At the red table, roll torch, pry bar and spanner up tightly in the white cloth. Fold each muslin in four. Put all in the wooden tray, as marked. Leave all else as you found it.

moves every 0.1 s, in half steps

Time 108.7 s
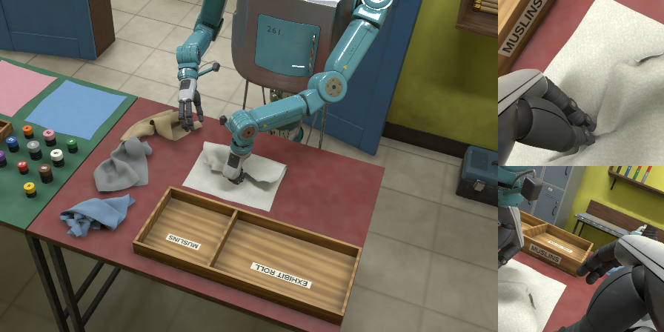C545 R476789586527586457468466412074t515503625i522591626m504591625e480770698 L512812554528583548542445572000t513456624i522452625m503452626e573746581

hold
hold
hold
hold
hold
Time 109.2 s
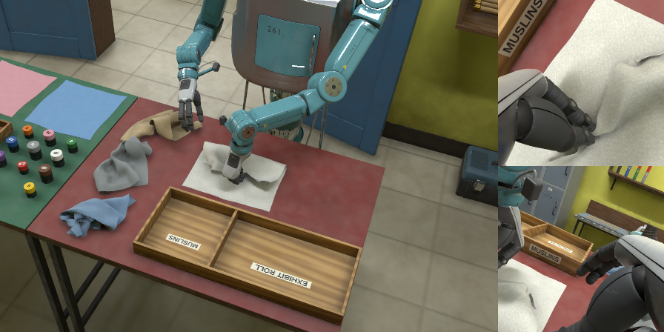C545 R476789586527586457468466412074t515503625i522591626m504591625e480770698 L512812554528583548542444572000t513456624i522452625m503452626e572745581

hold
hold
hold
hold
hold
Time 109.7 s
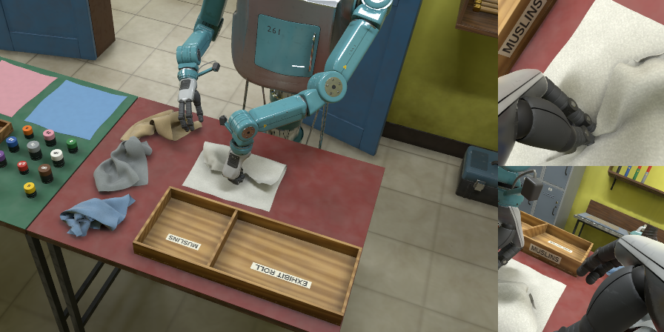C545 R476789586527586457468466412074t515503625i522591626m504591625e480770698 L512812554528583548542445572000t513456624i522452625m503451627e572745581

hold
hold
hold
hold
hold
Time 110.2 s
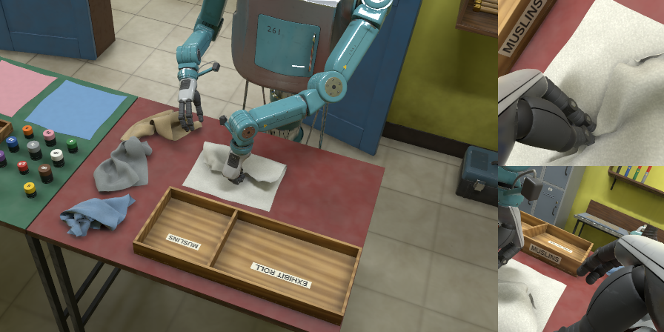C545 R476789586527586457468466412074t515503625i522591626m504591625e480770698 L512812554528583548542445572000t513456624i522452625m503452626e573746581

hold
hold
hold
hold
hold
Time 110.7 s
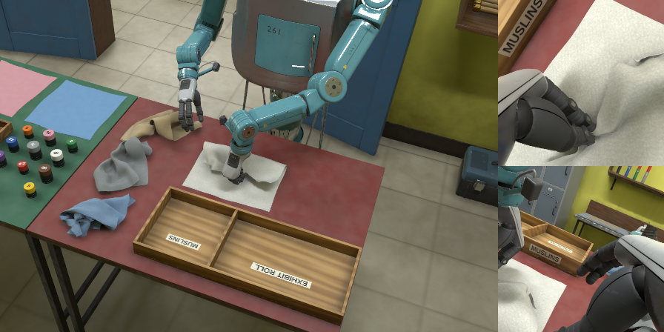C545 R476789586527586457468466412074t515503625i522591626m504591625e480770698 L512812554528583548542445572000t513456624i522452625m503452626e573746581

hold
hold
hold
hold
hold
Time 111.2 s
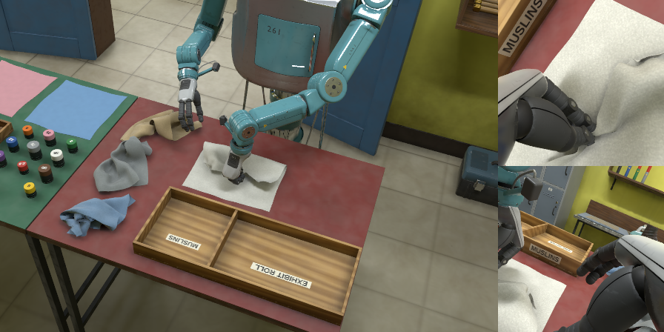C545 R476789586527586457468466412074t515503625i522591626m504591625e480770698 L512812554528583548542445572000t513456624i522452625m503451626e572745581

hold
hold
hold
hold
hold
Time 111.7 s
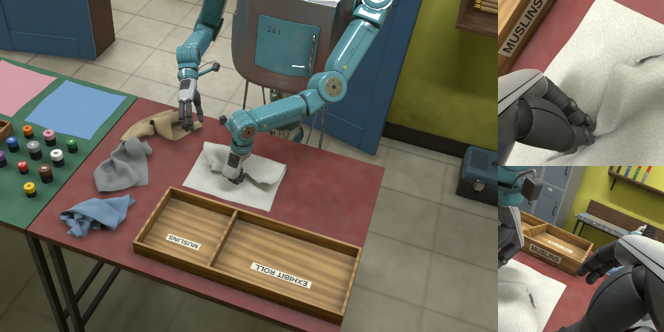C545 R476789586527586457468466412074t515503625i522591626m504591625e480770698 L512812554528583548542445572000t513456624i522452625m503451627e572746581

hold
hold
hold
hold
hold
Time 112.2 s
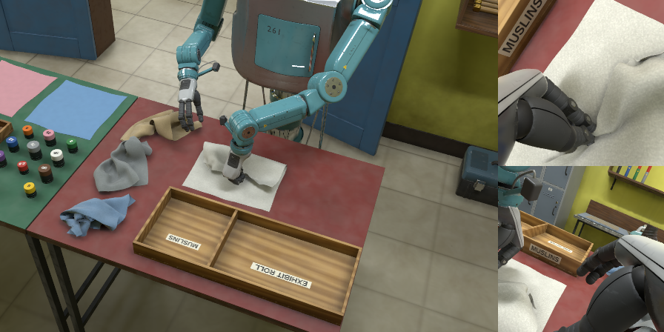C545 R476789586527586457468466412074t515503625i522591626m504591625e480770698 L512812554528583548542445572000t513455624i522452625m503451627e573746581

hold
hold
hold
R499500493501494502500t501499500m500501500 L500498503
R497500484503488507500i500501500 L501498507498498501500
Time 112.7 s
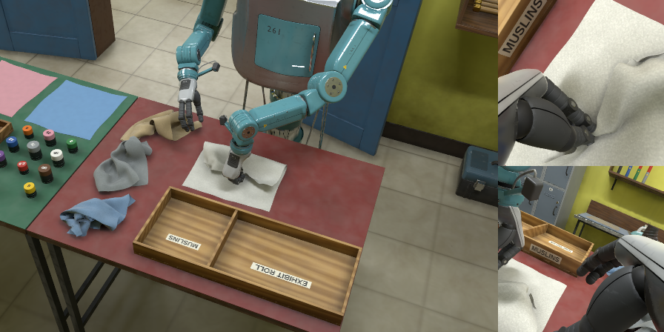C545 R476789585528586458469466411074t515502625i522591626m504591625e478770697 L512811554528583548542445572000t513455624i522452625m503451627e573746581

R495502478507480512500 L502500509497498503500e519508492
R494502474508474514500t500499500m500501500 L503500510496498501500e522506490
R493502472510470515500 L503500510496498501500e522506492
R495502471508470517500t500499500i500501500m500501500 L503498513495498504500e523508494
R493502469508470517500 L503500513495498504500e522506495
